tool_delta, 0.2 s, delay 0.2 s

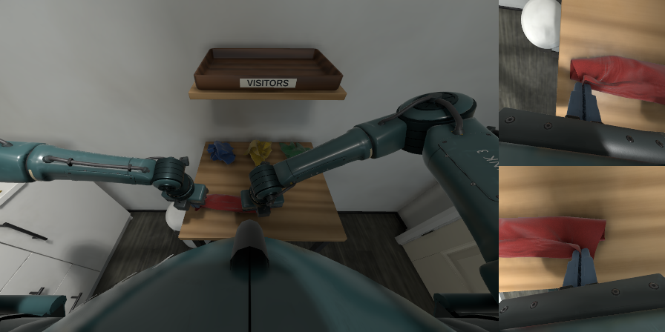R 33 493 258, 0 98 21, 99 -2 12, 2. L -177 492 275, 1 98 19, 99 1 -12, 2. Base. Head 0 48. Camera 537, 0 74 67, 100 0 0

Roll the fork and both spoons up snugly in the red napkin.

R501501499500499469501 L500500498499500531501 B500500500 E501500
